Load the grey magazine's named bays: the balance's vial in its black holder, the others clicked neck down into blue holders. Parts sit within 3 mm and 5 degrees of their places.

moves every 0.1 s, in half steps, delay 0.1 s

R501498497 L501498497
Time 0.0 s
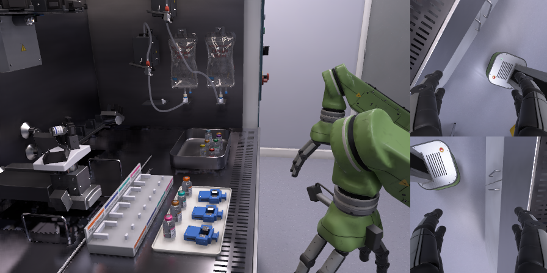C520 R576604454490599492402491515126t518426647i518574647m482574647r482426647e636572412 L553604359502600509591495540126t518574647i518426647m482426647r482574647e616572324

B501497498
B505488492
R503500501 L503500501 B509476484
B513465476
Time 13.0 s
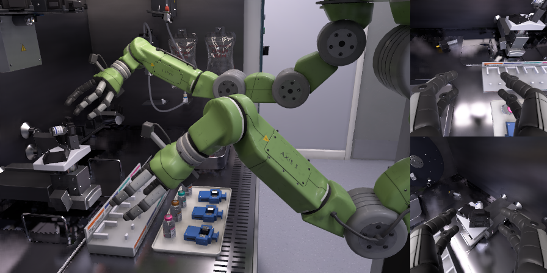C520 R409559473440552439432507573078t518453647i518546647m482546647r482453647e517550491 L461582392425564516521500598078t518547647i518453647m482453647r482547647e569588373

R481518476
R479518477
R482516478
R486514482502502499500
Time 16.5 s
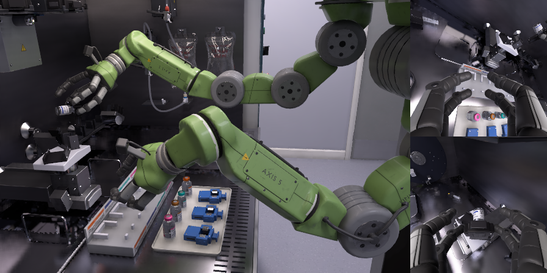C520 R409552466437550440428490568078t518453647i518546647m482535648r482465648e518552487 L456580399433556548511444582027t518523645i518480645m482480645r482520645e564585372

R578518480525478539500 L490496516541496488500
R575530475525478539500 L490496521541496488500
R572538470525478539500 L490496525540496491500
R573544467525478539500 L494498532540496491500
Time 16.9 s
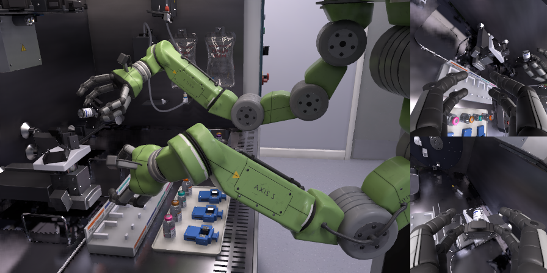C520 R426555463432541439427457552078t518453647i518546647m482535648r482465648e532570485 L454579404435545562503421561039t518528646i518472647m482472647r482528647e563586371

R575544466525478539500 L495496539542496490500
R575546466525478539500 L497496547542496490500
R572544465525478539500 L497496555540496491500
R570546466525478539500 L498498562539496489500
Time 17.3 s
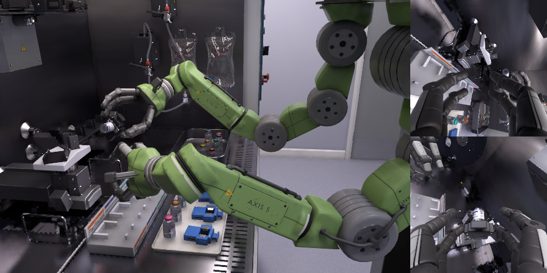C520 R441565456431533436438428531078t518453647i518546647m482535648r482465648e549584480 L452578413436529572495406534039t518528646i518472647m482472647r482528647e563587371

R568544467524480537500 L500496561537496490500
R554534474519484528500 L501498549530496493500
R536522483512488519500 L501498533521498496500
R518510491505494509500 L501500515511498499500
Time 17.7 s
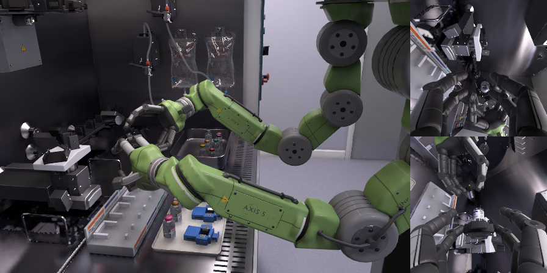C520 R455573449432526432456411510078t518453647i518546647m482535648r482465648e564593476 L451577425436514575487401507039t518528646i518472647m482472647r482528647e565589373

hold
R502498499500498500500 L502498499500500500500
hold
hold
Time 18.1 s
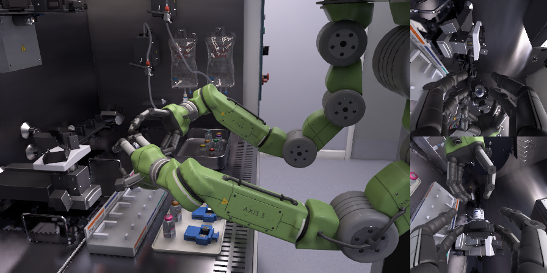C520 R457575448433525430459409507078t518453647i518546647m482535648r482465648e566594476 L450577427435511575486401502039t518528646i518472647m482472647r482528647e565589373

hold
hold
L504498498
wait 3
L503498505
L500498513
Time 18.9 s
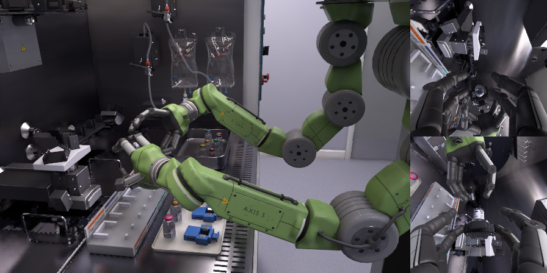C520 R457575448433525430459409507078t518453647i518546647m482535648r482465648e566594476 L451577427435511575486401502039t518528646i518472647m482472647r482528647e565589373

L499498523
L498498530
L497496533
L497496533
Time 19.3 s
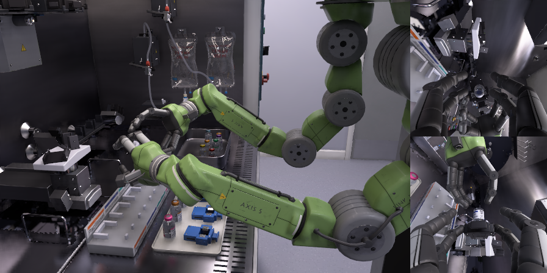C520 R457575448433525430459409507078t518453647i518546647m482535648r482465648e566594476 L450577432435511576486401502039t518528646i518472647m482472647r482528647e564589374

L499498525501500502500
L499498516
R504498498
hold
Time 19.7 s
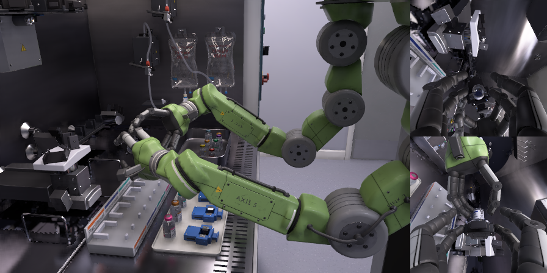C520 R457575448433525430459409507078t518453647i518546647m482535648r482465648e566594476 L449577438435510576487401502039t518528646i518472647m482472647r482528647e563589375

hold
Lm500508500r500492500
Lm500517497r500483497
Lm500518496r500482496
Lm500517495r500483495
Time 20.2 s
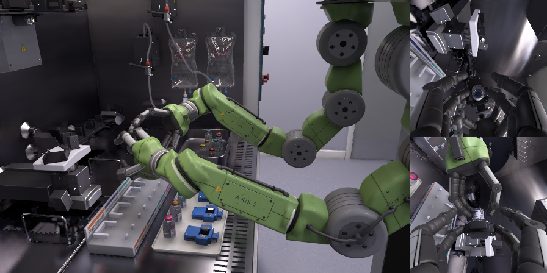C520 R457575448433525430459409507078t518453647i518546647m482535648r482465648e566594476 L449577438435510576487401502039t518528646i518472647m482479646r482521646e563589376

Lm500519492r500481492
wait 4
Rm500517500r500483500
Rm500522499r500478499
Rm500522499r500478499
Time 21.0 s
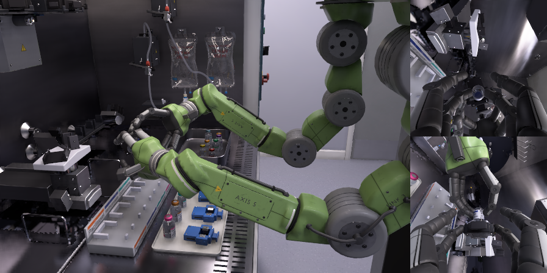C520 R457575448433525430459409507078t518453647i518546647m482536649r482464649e566594476 L449577438435510576487401502039t518528646i518472647m482483646r482517645e563589376

Rm500508498r500492498
Rm500496499r500504499
Rm500493499r500507499
Rm500494500r500506500
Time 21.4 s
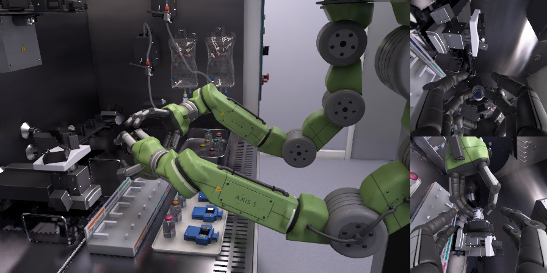C520 R457575448433525430459409507078t518453647i518546647m482554647r482447647e566594476 L449577438435510576487401502039t518528646i518472647m482483646r482517645e563589376

Rm500497500r500503500
hold
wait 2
R512496510 L502498490
R523492522500502500500 L499500480498502501500
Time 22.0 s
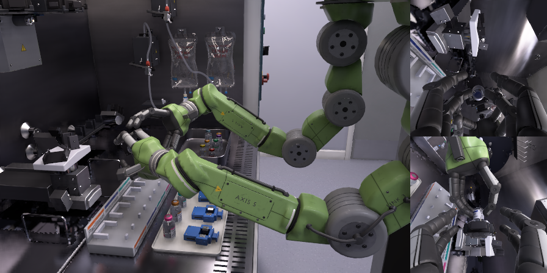C520 R457575448433525430459409507078t518453647i518546647m482548647r482452647e566594476 L449577438435510576487401502039t518528646i518472647m482483646r482517645e563589376

R537488542496506497500 L497500472487504505500
R546486555492512493500 L497502472474506511500
R536492556484522486500 L498502483463508515500
R518500547476530481500 L500504496457510518500e477492503
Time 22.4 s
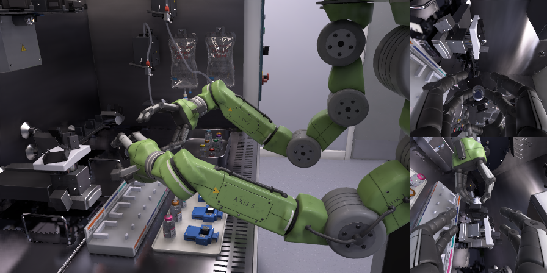C520 R464573457430525433457410511078t518453647i518546647m482548647r482452647e571594476 L448577433437515576491401512039t518528646i518472647m482483645r482517645e561588375

R502508539476534479500 L500504500456512518500
R494510532476534479500 L501504502453512518500
R494508528476534479500 L501504502453510518500
R494510528475536477500 L502504504454510519500
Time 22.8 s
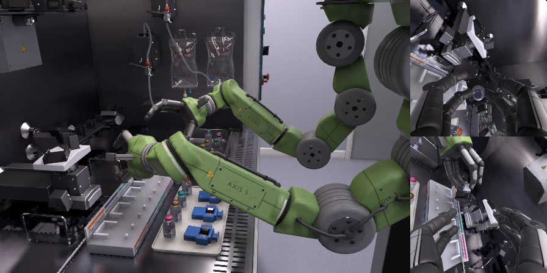C520 R465574467420526446450422538078t518453647i518546647m482548647r482452647e578595474 L448579432440533573506411545039t518528646i518472647m482483645r482517645e556586376

R494510528475536477500 L502504504456512518500
R495508530476536479500 L502504504455512517500
R495508530476536479500 L502504504453510518500
R494508528476534479500 L502504504454510519500
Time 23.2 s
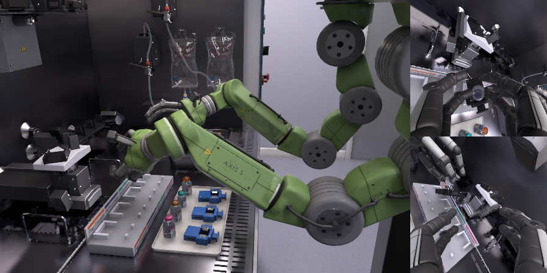C520 R463576473413531461451438561078t518453647i518546647m482548647r482452647e581594473 L447581433440547565520430569039t518528646i518472647m482483645r482517645e553583378

R494510528476534479500 L502504504456512518500
R492508529476536479500 L504506503456512518500e491498518
R492506529476536479500 L505508504456510518500
R492508529476536479500 L503510505456510518500
